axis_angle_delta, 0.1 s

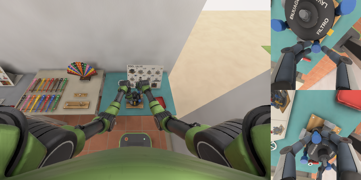R 595 -45 922, -4 -3 -100, -86 -52 5, 28, tips 0 -23 145, 12 23 147, -12 22 147. L 487 59 921, 4 2 -100, -89 -46 -5, 26, tips 0 24 145, 12 -20 147, -12 -19 147. Base. Head 0 60. Camera 102 0 1819, 50 0 -87, 0 -100 0

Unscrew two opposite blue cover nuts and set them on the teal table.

right position: 0.1 0.1 0.0; rotation: 0.07 -0.12 -0.99 4.5; thumb: 0.0 0.0 0.0; index: 0.0 0.0 0.0; middle: 0.0 -0.1 0.0
left position: 0.0 0.0 0.1; rotation: 0.03 0.05 -1.00 4.9; gripper: 2.7; thumb: 0.0 0.0 0.0; index: 0.0 -0.2 0.0; middle: 0.0 -0.3 0.0
base: 0.0 0.0 0.0
head: -0.1 0.0
